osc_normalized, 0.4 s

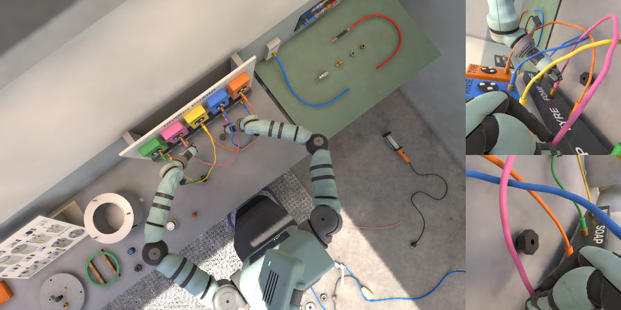R 632 -185 58, 50 -17 -85, 12 98 -13, 0, tips 13 34 106, 14 45 106, 6 37 58. L 630 40 189, 46 0 -89, -1 100 0, 0, tips 12 -31 105, 14 -44 106, 5 -37 59. Base. Camera 423 -76 1323, 6 -2 -100, -59 -81 -1

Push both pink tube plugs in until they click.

[0.004, -0.002, 0.007, 0.000, 0.000, 0.000, 1.00, 0.000, 0.000, 0.000, 0.000, 0.000, 0.000, 0.000, 0.004, -0.022, 0.002, 0.002, 0.015, 0.000, 0.000, 0.000, 0.99, 0.000, 0.000, 0.000, 0.000, 0.000, 0.000, 0.000, 0.000, -0.024, 0.000, 0.000, 0.000]
